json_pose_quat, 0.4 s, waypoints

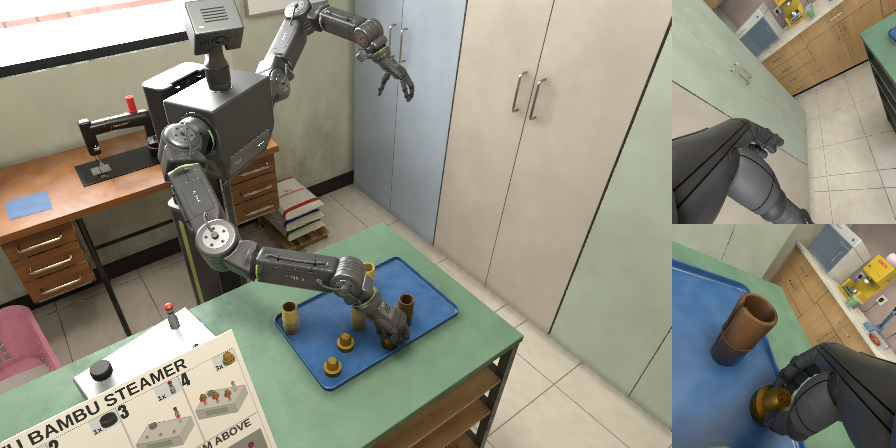R 689 -299 32, 0 0 -100, 98 18 0, 20, tips 13 22 104, 20 55 105, 5 55 105, -8 34 54, -18 33 49. L 414 390 295, 0 0 -100, -100 0 0, 81, tips 13 10 103, 18 -89 104, 3 -90 105, -11 -90 102, -24 -88 86. Base. Camera 915 -991 929, -36 70 -62, 89 45 -2
{"right": {"position": [0.689, -0.299, 0.032], "rotation": [0.000, 0.641, 0.767, 0.000], "gripper": 0.020, "thumb": [0.013, 0.022, 0.104], "index": [0.020, 0.055, 0.105], "middle": [0.005, 0.055, 0.105], "ring": [-0.008, 0.034, 0.054], "little": [-0.018, 0.033, 0.049]}, "left": {"position": [0.414, 0.390, 0.295], "rotation": [0.001, 0.707, -0.707, 0.000], "gripper": 0.081, "thumb": [0.013, 0.010, 0.103], "index": [0.018, -0.089, 0.104], "middle": [0.003, -0.090, 0.105], "ring": [-0.011, -0.090, 0.102], "little": [-0.024, -0.088, 0.086]}, "base": [0.000, 0.000, 0.000]}

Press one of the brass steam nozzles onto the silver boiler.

{"right": {"position": [0.680, -0.305, 0.066], "gripper": 0.004, "thumb": [0.016, 0.053, 0.091], "index": [0.018, 0.041, 0.100], "middle": [0.004, 0.040, 0.098], "ring": [-0.008, 0.034, 0.051], "little": [-0.017, 0.033, 0.046]}, "left": {"position": [0.413, 0.390, 0.295], "rotation": [0.001, 0.707, -0.707, -0.001]}}
